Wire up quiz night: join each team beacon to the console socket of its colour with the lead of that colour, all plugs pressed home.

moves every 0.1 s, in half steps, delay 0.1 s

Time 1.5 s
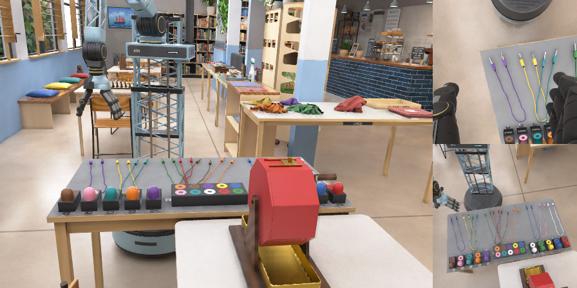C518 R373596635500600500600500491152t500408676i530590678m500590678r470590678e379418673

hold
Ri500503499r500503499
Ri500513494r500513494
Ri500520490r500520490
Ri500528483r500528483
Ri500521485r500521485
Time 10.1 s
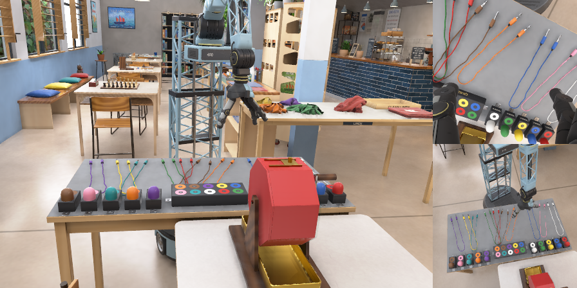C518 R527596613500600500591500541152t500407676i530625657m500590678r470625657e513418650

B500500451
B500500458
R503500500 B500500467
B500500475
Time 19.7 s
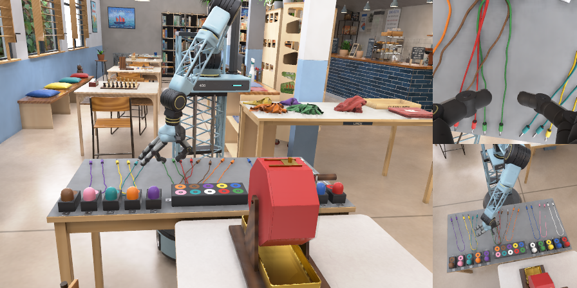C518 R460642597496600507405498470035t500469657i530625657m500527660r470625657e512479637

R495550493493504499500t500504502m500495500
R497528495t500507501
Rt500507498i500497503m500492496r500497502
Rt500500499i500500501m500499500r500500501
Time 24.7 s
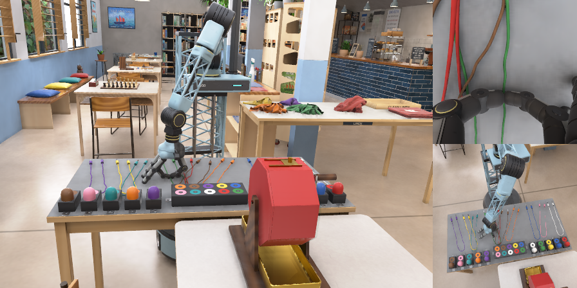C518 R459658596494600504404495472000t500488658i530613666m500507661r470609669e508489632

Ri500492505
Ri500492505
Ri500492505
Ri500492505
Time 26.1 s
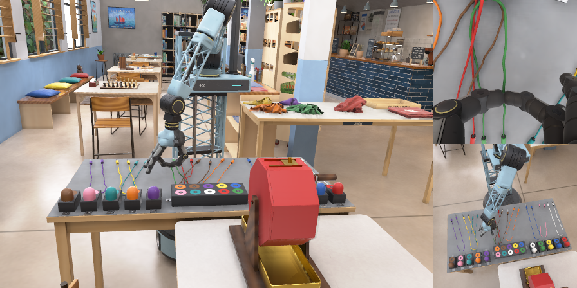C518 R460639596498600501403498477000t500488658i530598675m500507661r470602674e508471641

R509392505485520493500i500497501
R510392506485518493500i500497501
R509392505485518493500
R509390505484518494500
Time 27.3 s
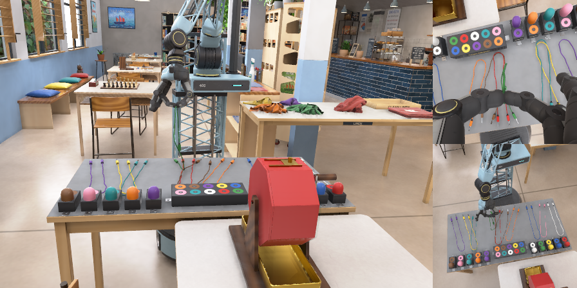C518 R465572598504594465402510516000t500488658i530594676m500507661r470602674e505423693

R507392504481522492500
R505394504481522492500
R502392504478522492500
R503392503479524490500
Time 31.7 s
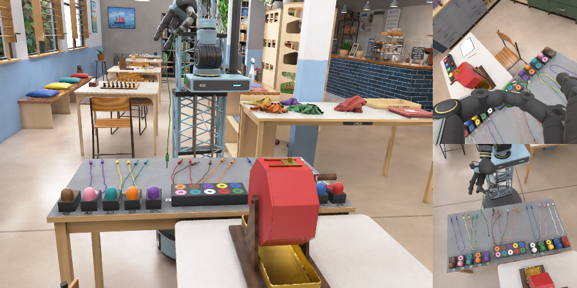C518 R467503600490569428425543551000t500488658i530594676m500507661r470602674e489410755

hold
hold
hold
hold
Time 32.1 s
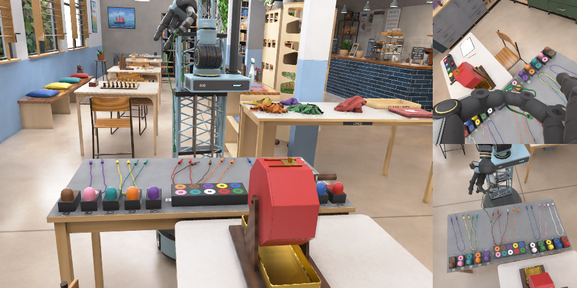C518 R467503600490569428425543551000t500488658i530594676m500507661r470602674e489410755

hold
R526502501500496500500
R552506500502492501500
R579508500503486503500
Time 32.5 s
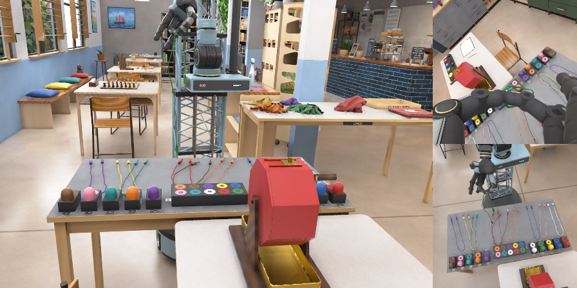C518 R470503600492569428424543549000t500488658i530594676m500507661r470602674e489410755

R589508500503484503500
R595510500503482503500
R597510501504482501500
R598510500504482501500
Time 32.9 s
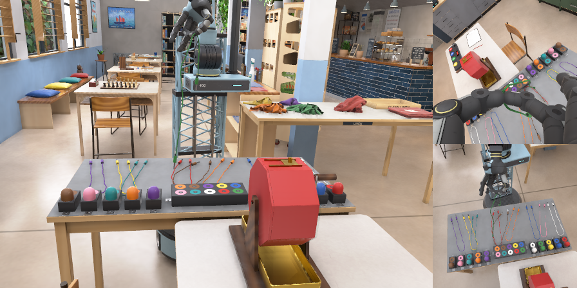C518 R488505599498570429418540542000t500488658i530594676m500507661r470602674e490410754

R598508500504484501500
R597508501503484503500
R597508501503482503500
R597508501505482504500
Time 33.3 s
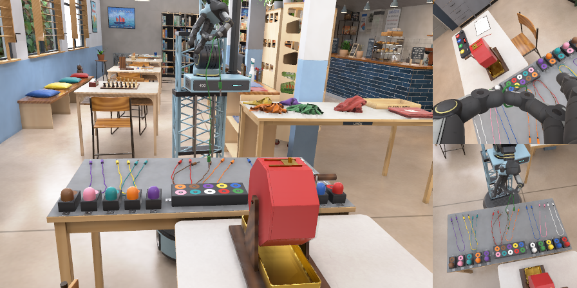C518 R506507599504572431414538534000t500488658i530594676m500507661r470602674e492410752

R597508501506482502500
R598510500504482501500
R598510500503482500500
R595510500503482503500
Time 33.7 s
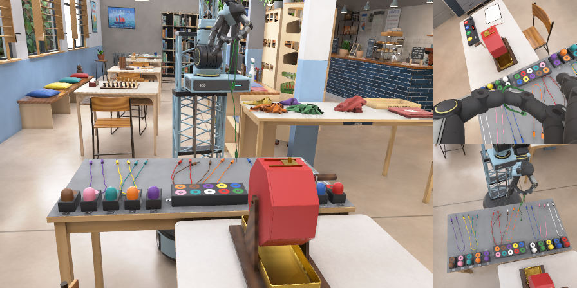C518 R526509599511574434410535525000t500488658i530594676m500507661r470602674e495410747

R597508501503482503500
R598508500504482501500
R598510500504482501500
R596508498504482501500
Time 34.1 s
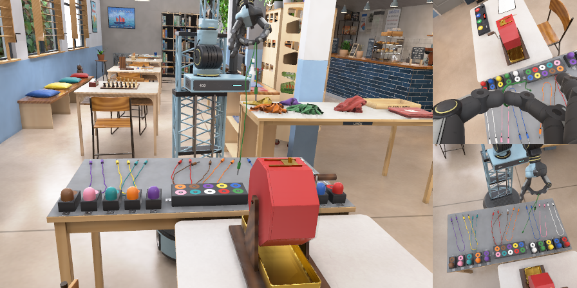C518 R548511599518577438406532513000t500488658i530594676m500507661r470602674e500410739

R597510501503482503500
R597508501503484503500
R595508500503484503500
R596510498504482501500
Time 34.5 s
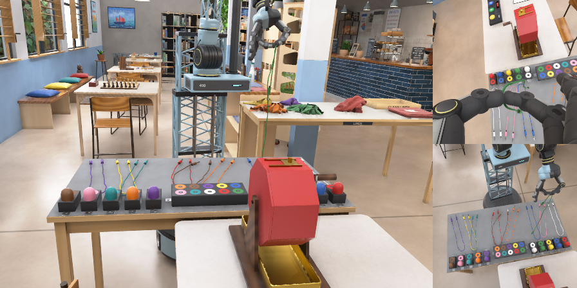C518 R568513598523579443405530503000t500488658i530594676m500507661r470602674e506411731

R596510498504482501500
R596510498504482501500
R597508501503482503500
R597510501503482503500
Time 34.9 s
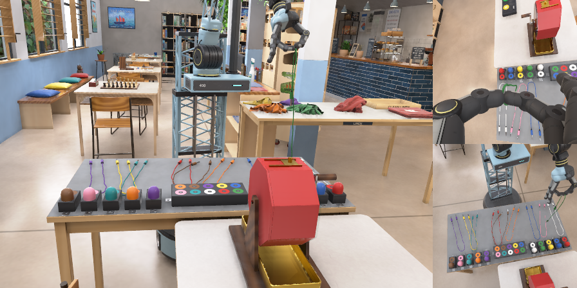C518 R585515598528581448404529493000t500488658i530594676m500507661r470602674e511413725

R588514499504484501500
R555534497506488502500
R517552496507492504500
R485562495507496504500
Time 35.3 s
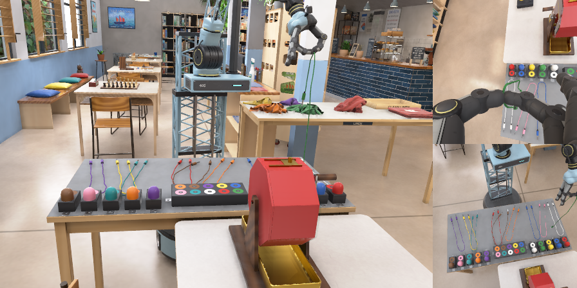C518 R603520597531583454405526484000t500488658i530594676m500507661r470602674e520417714

R470564495509498505500
R461562496508498507500
R461562496508500507500
R461562496507500504500
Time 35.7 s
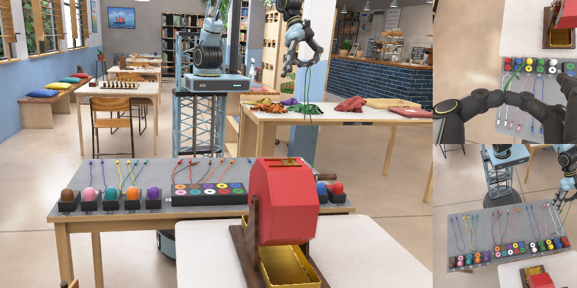C518 R598531597529587459404524483000t500488658i530594676m500507661r470602674e520418710

R461562496509500505500
R461564496509500505500
R461562496508500507500
R461562496508500507500
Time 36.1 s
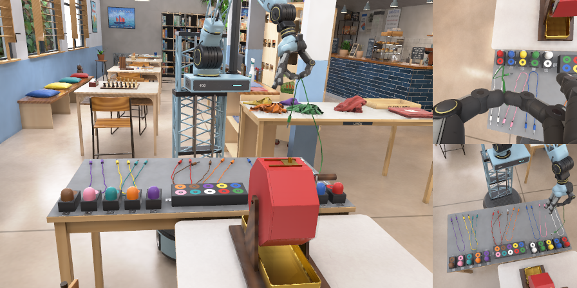C518 R590544596526590464404522485000t500488658i530594676m500507661r470602674e521421704

R463560494508500507500
R463562494508500507500
R464562496508500507500
R461562496508502507500
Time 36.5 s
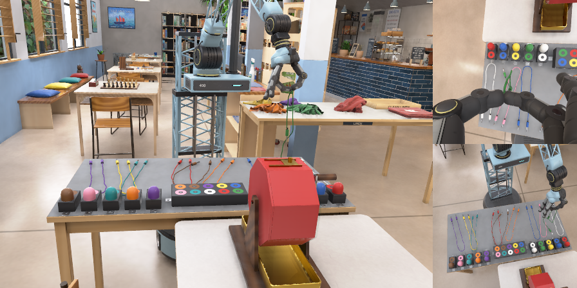C518 R582559595522593470403518486000t500488658i530594676m500507661r470602674e522425695

R461562496509502505500
R463562497509500505500
R464562496508500507500
R463562494508500507500
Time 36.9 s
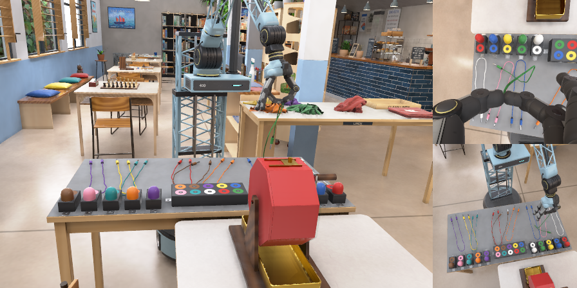C518 R575570595519595475402516487000t500488658i530594676m500507661r470602674e522428689

R466558497506500505500
R476538498505500504500
R490514499502500501500
hold
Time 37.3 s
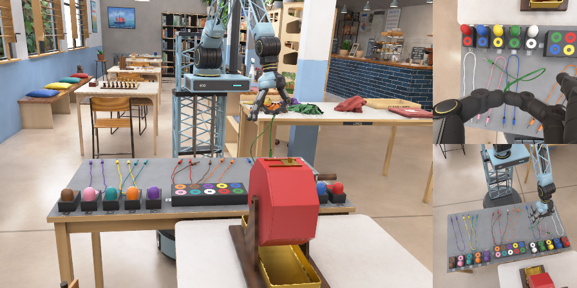C518 R568581594515597479402513488000t500488658i530594676m500507661r470602674e523432682

R502498501
hold
hold
R486524498503500503500
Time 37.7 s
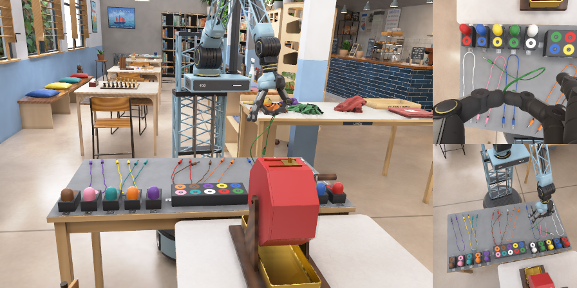C518 R568581594515597479402513487000t500488658i530594676m500507661r470602674e523432682

R470550495506500505500
R461566493509500505500
R463562494509500505500
R463560497508500507500
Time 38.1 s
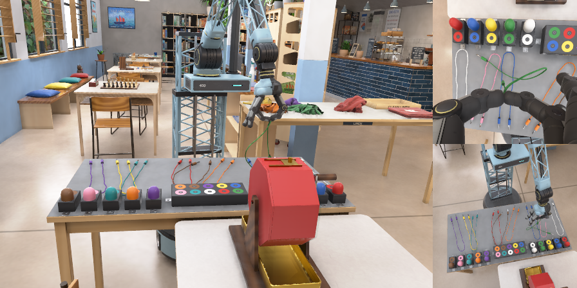C518 R563590593513598483401511488000t500488658i530594676m500507661r470602674e524436677

R463562497508500507500
R464564496506500505500
R461562496506500505500
R460562497508500507500
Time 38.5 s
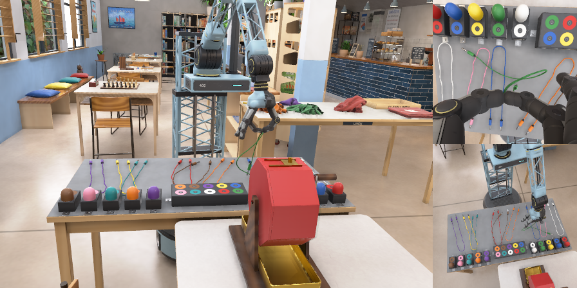C518 R556602593509599488401508488000t500488658i530594676m500507661r470602674e524443668

R460564495508500507500
R451566492509500505500
R443568493509500505500e482546450
R430568493508500507500e476548451
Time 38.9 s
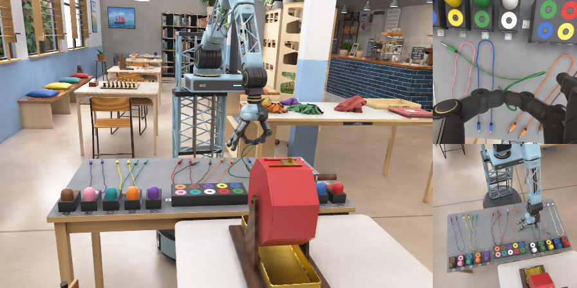C518 R547615592505600494401504488000t500488658i530594676m500507661r470602674e524452659

R421570490508500507500
R417570489508500507500
R417572489506500505500
R423576489506500505500
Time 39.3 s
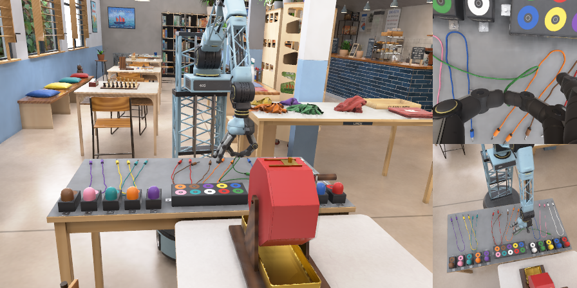C518 R532630590501600500401501488000t500488658i530594676m500507661r470602674e518462649

R428580491506500505500
R436580492
R444576494503502503500
R457560495
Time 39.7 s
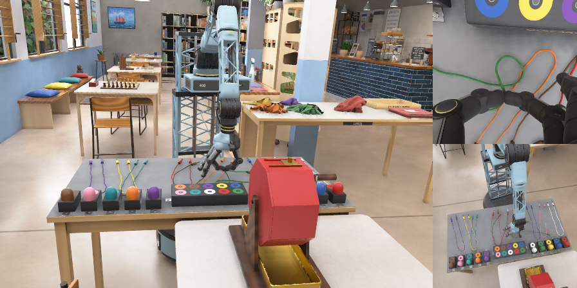C518 R517646589498600504401499488000t500488658i530594676m500507661r470602674e513475640

R470544498
R484522500
R493514502500498500500
R493510499
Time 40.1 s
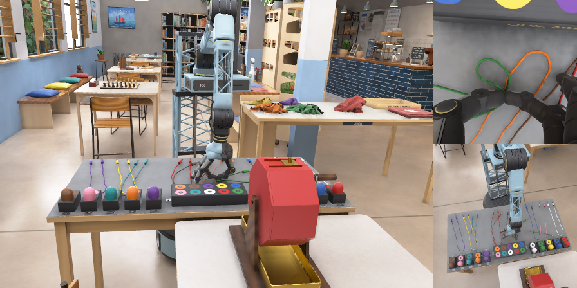C518 R511654588496600504401497489000t500488658i530595676m500507661r470602674e511482636

hold
R496508502
Rt500506496i500502499m500490493
Rt500498498i500512494m500500496r500514491
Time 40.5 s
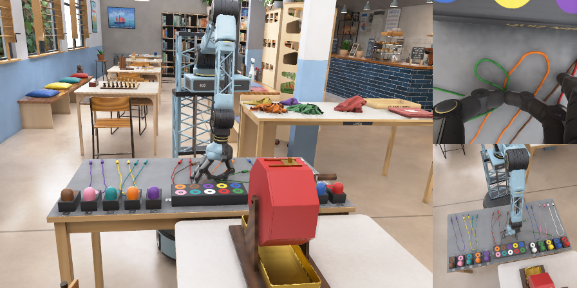C518 R510655588495600504401495488000t500488658i530595676m500507661r470602674e513482636

Rt500489500i500522487m500513499r500521485
R500504500t500485501i500521487m500518500r500517487
Ri500516489r500509493
R502498501t500493500i500510492r500505496
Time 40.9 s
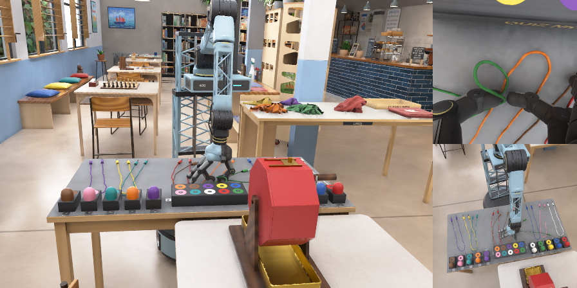C518 R510656588496600505401497488013t500480658i530614666m500517659r470617664e511483635

Ri500507494r500505496
Rr500505496
Rr500504496
hold
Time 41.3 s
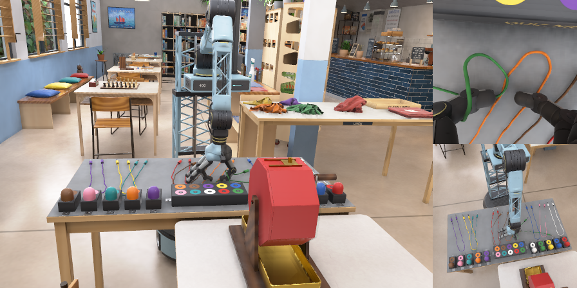C518 R510656588497600505401498489029t500473657i530624657m500525660r470622660e510483635

Rr500504496
hold
hold
R500498500
R500490500
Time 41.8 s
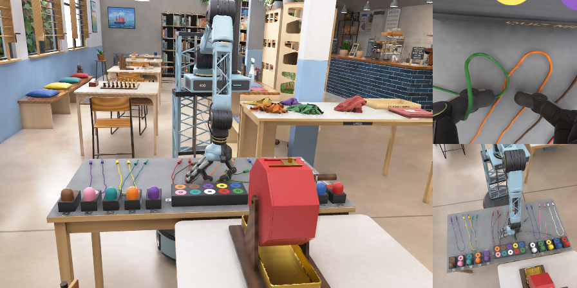C518 R510655588497600505401498489029t500473658i530624657m500525660r470621660e510483635

R500478500
R500462500
R500444500r500505496e490456521
R500444500
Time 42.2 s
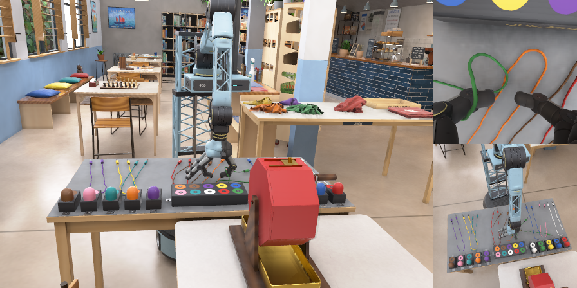C518 R510648588497600505401498489029t500473658i530625657m500525660r470622659e509477638

R500468500r500503497
hold
R501502498
hold
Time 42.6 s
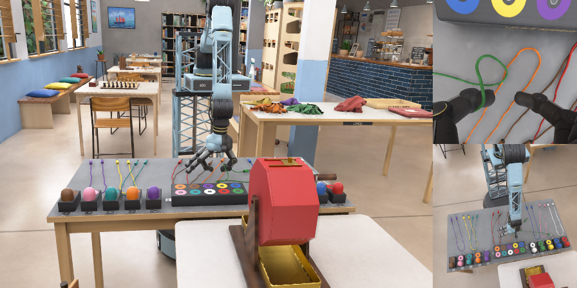C518 R510645588497600505401498489029t500473658i530625657m500525660r470625656e509474640

hold
hold
R500470500t500499500m500501500r500499501
R503438500500502500500t500496500m500504500
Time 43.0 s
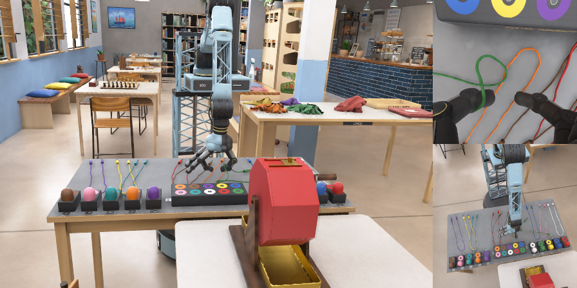C518 R510643588497600505401498489029t500473658i530625657m500525660r470625656e508473640

R514420499499510502500t500492500m500508500
R531432500499520502500t500490503m500510502
R548458499499530504500t500489508m500511507
R555482500498536506500t500489512m500511512
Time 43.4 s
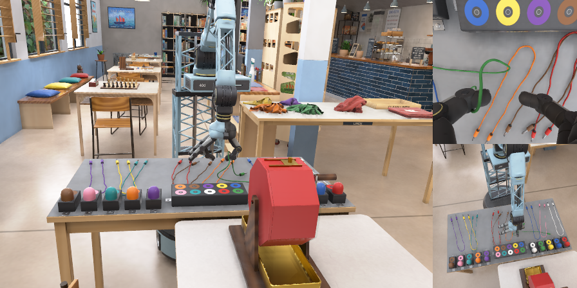C518 R514630588497600504400497498045t500465659i530625657m500534662r470624657e511464646

R559496498495538506500t500488515m500508514
R559500498495540506500t500491511m500508510
R558500500495540506500
R561500500492538506500t500498502m500502502e574510521
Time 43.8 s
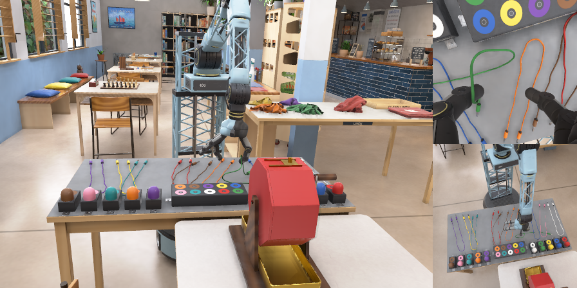C518 R526629587494600503404493526072t500451675i530625657m500546677r470624657e526464650

R561500500491538508500e578510525
R558500500489536509500
R552500500489532509500
R544502501491528508500
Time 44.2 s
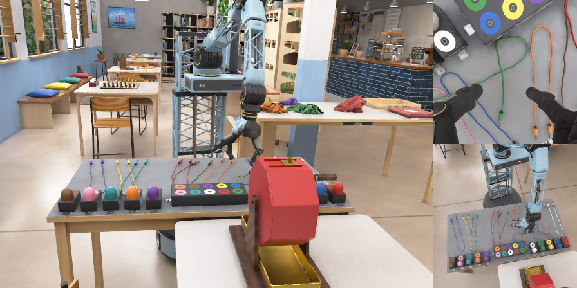C518 R538629587489599499414491551074t500450676i530625657m500547678r470624657e542466654

R537500500492524506500
R533500499492522506500
R540500500491524508500
R550500501488530508500
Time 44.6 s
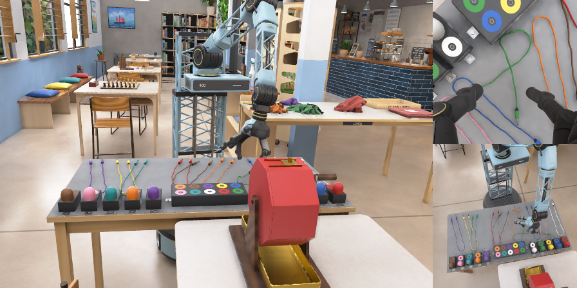C518 R547629587483598495427490568074t500450676i530625657m500547678r470624657e559470661

R558500500485536508500
R558500500486536507500e595542555
R557500499486536504500e594546560
R554500499485534503500e585546560
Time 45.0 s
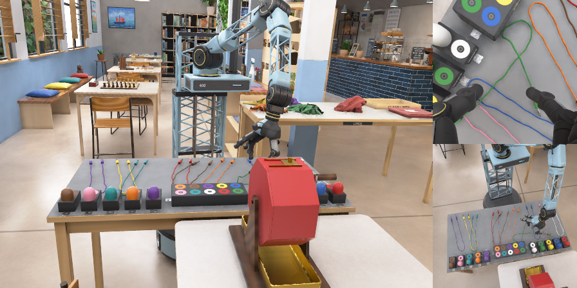C518 R557629587477597492444494583074t500450676i530625657m500547678r470624657e572475668

R544498501486528501500e566538549
R534500500490520499500e550532537
R533500499491522498500e545532533
R541500498491526495500e545536536
